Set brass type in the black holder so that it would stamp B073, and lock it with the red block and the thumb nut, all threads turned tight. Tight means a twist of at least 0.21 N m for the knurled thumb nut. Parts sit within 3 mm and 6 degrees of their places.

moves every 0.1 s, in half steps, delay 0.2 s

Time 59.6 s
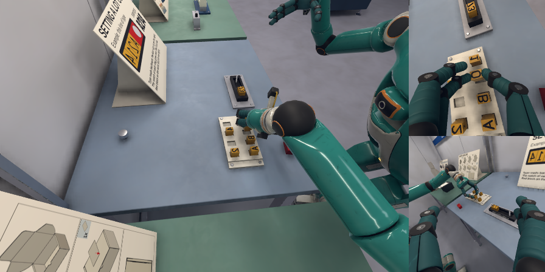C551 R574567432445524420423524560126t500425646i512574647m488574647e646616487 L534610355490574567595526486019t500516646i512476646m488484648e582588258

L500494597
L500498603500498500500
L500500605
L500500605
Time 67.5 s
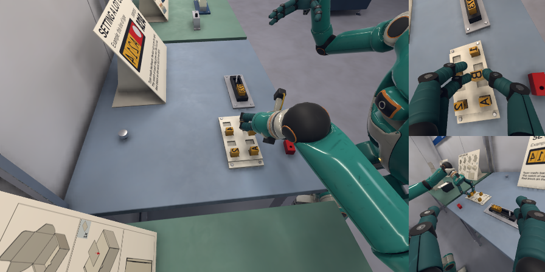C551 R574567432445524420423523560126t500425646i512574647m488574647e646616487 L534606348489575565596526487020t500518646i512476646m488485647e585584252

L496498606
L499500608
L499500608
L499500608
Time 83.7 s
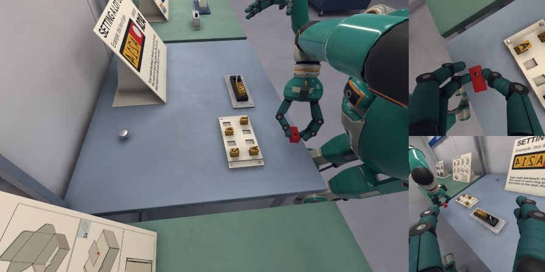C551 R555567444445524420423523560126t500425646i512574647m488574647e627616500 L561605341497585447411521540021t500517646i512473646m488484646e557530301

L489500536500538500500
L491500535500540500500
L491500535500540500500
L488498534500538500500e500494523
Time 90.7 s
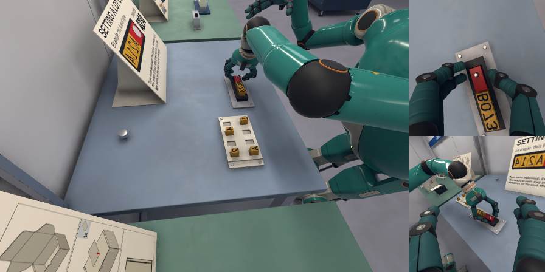C551 R555567444445524420423524560126t500425646i512574647m488574647e627616500 L532614419494589545595519476035t500526645i512473646m488475646e546553320

hold
L500486500t500509500i500493500m500491500e502486501
L500470500t500511500i500491500m500489500
L498452499
L492444494502496500500
L475452482502488501500
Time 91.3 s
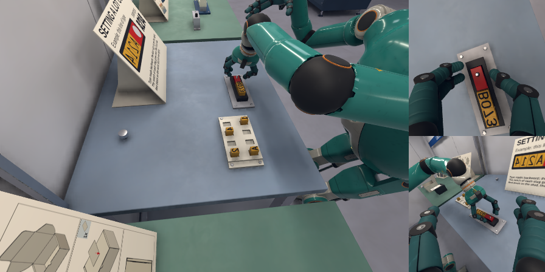C551 R555567444445524420423524560126t500425646i512574647m488574647e626616500 L532611419494589545595519476047t500533646i512468646m488469647e547551320

L454470466505480503500
L436490452505474503500
L423502443505468505500
L419506440508464506500e506496457
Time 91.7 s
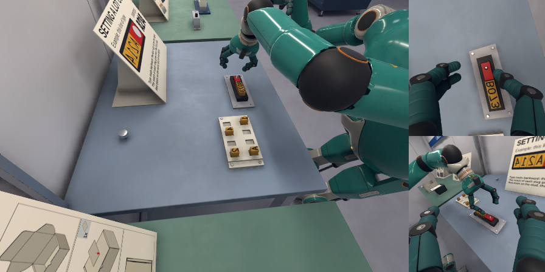C551 R555567444445524420423523560126t500425646i512574647m488574647e626616500 L526601416489588546597520484055t500537645i512465646m488465646e548547315

L419506440508464506500
L419506440507464504500
L416506439507464504500
L416506439508464506500
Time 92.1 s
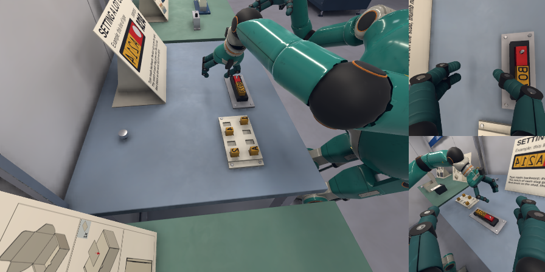C551 R555567444445524420423524560126t500425646i512574647m488574647e626616500 L508602403474585546597524510055t500537645i512465646m488465646e549547306

L419506440508464506500
L419506440505464505500
L417506441505464505500
L417506443508464506500
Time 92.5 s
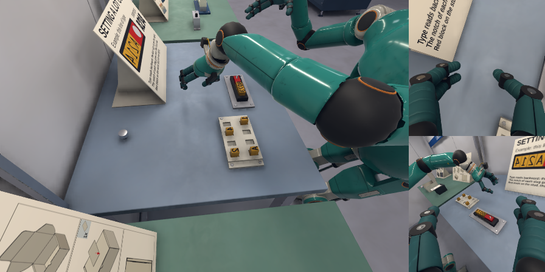C551 R555567444445524420423523560126t500425646i512574647m488574647e626616500 L490603389459581541589526537055t500537645i512465646m488465646e550549300

L419506440508464506500
L419506440506464507500e498506507
L417506443506464507500e496508516
L417506443508464506500e491512523
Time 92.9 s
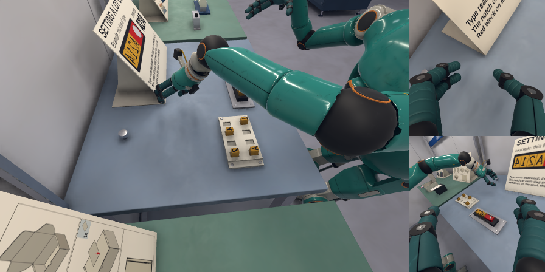C551 R555567444445524420423523560126t500425646i512574647m488574647e626616500 L471604376446578532574526561055t500537645i512465646m488465646e549552299

L417508441507464504500e492520527
L419506442507464504500
L422506444506464507500
L435504455505472505500
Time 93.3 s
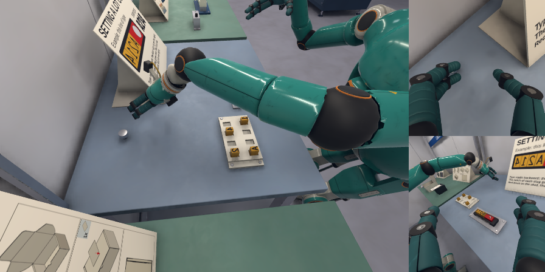C551 R555568444445524420423524560126t500425646i512574647m488574647e626616500 L452606363436574520554525580055t500537645i512465646m488465646e548555304

L455504470503480503500
L478502485
L493500496500496502500
hold
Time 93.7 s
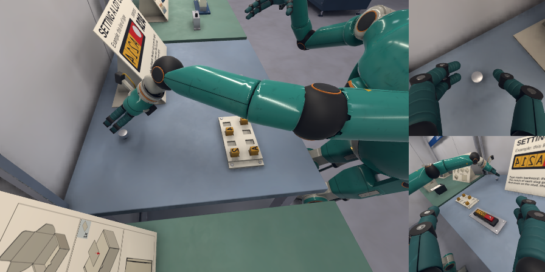C551 R555567444445524420423523560126t500425646i512574647m488574647e626616500 L438607353431571509535523591055t500537645i512465646m488465646e546560314

hold
L498512500t500496500i500504500m500504500
L498526500t500495500i500505500m500505500
L498536500498500500500t500495500
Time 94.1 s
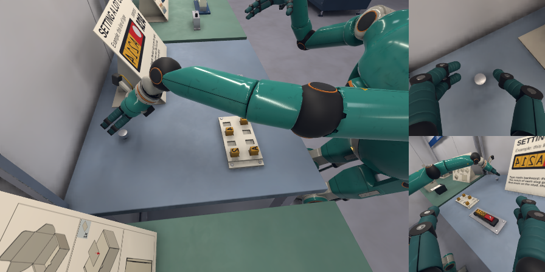C551 R555567444445524420423523560126t500425646i512574647m488574647e626616500 L437607352430571508533523592055t500537645i512465646m488465646e545561314

L498538500t500499500i500501500m500501500
L500534500t500491498i500507499m500507499
L500526500t500498500i500502500m500502500
L500520500t500491498i500507499m500507499
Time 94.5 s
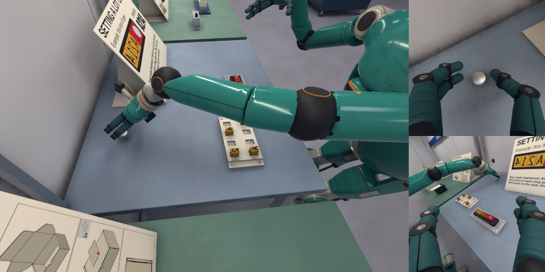C551 R555567444445524420423524560126t500425646i512574647m488574647e626616500 L437613352430571507533524591046t500532646i512469646m488469646e545564316

L500514500t500502501i500499501m500499501
L500506500t500503501
hold
Lm500499500
